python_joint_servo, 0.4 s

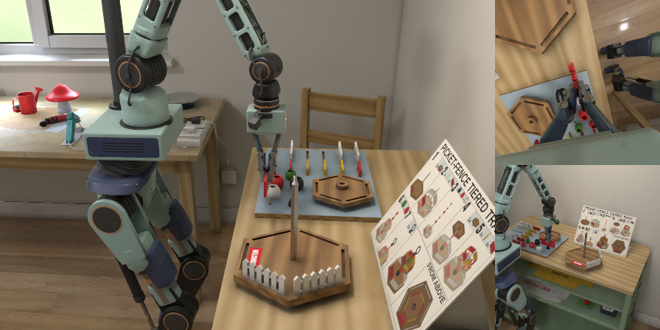R joints 19 22 0 128 -1 30 73, 380 -128 131, 1 -1 -100, -100 5 -1, 6. Torso joints 399. Base. Camera 446 -1336 701, -9 91 -41, 100 9 -2
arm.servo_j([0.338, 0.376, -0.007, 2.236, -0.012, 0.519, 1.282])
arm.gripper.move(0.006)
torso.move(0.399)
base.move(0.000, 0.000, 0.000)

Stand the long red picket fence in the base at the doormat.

arm.servo_j([0.563, 0.406, -0.044, 2.189, -0.001, 0.534, 1.015])
arm.gripper.move(0.000)
base.move(0.000, 0.000, -0.001)
